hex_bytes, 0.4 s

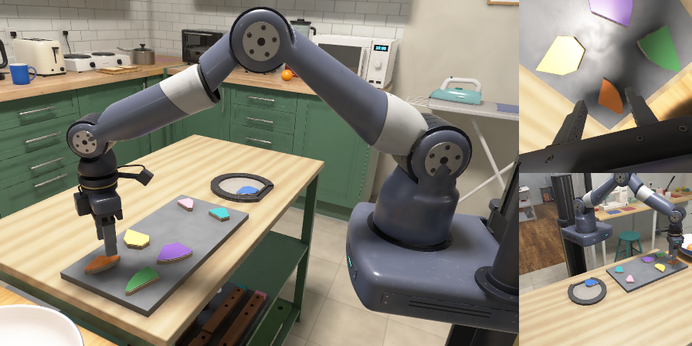R -285 437 627, 0 100 0, 57 0 -82, 56. Base. Camera 1306, 2 40 92, 100 -6 0

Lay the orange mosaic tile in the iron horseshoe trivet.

71986183D7F380B8727CB800800800
